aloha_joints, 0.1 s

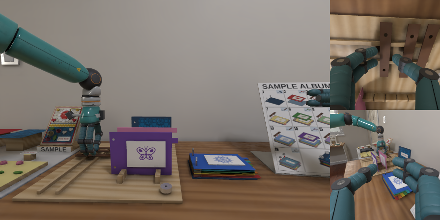R joints 90 22 1 28 108 -99 4, 637 -15 212, -21 98 1, 98 21 0, 26, tips 0 -22 146, 12 21 147, -12 21 147. L joints 91 99 -88 81 -73 68 34, 469 566 39, 1 0 -100, 83 55 1, 25, tips 0 21 145, 12 -21 147, -12 -21 147. Torso joints 401. Base. Head 36 4. Camera 173 53 214, 81 58 -8, 58 -81 0
[1.588, 1.730, -1.539, 1.416, -1.278, 1.188, 0.590, 0.20, 0.000, 0.021, 0.145, 0.012, -0.021, 0.147, -0.012, -0.021, 0.147, 1.576, 0.383, 0.015, 0.484, 1.880, -1.722, 0.068, 0.21, 0.000, -0.022, 0.146, 0.012, 0.021, 0.147, -0.012, 0.021, 0.147, 0.401, 0.000, 0.000, 0.000, 0.620, 0.077]

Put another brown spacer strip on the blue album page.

[1.574, 1.723, -1.542, 1.415, -1.278, 1.168, 0.591, 0.20, 0.000, 0.021, 0.145, 0.012, -0.021, 0.146, -0.012, -0.020, 0.146, 1.576, 0.382, 0.015, 0.484, 1.880, -1.722, 0.067, 0.21, 0.000, -0.022, 0.146, 0.012, 0.021, 0.146, -0.012, 0.021, 0.147, 0.401, 0.000, 0.000, 0.000, 0.619, 0.077]
